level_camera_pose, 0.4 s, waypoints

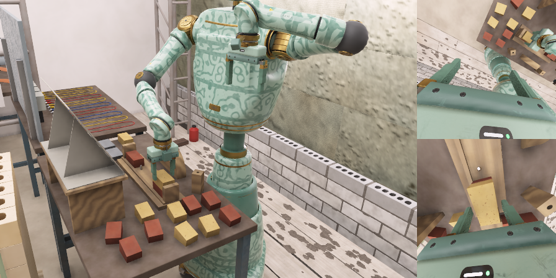R -159 696 1207, 0 100 -1, 84 1 54, 65. L 118 296 1079, -1 100 0, -75 0 67, 110. Base. Camera 800, 1 41 91, 100 -2 0
R460674552500600499584501554065 L530574520499600500425500567110 B500500500

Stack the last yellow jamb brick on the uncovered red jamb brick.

R452664568500600499584500554065
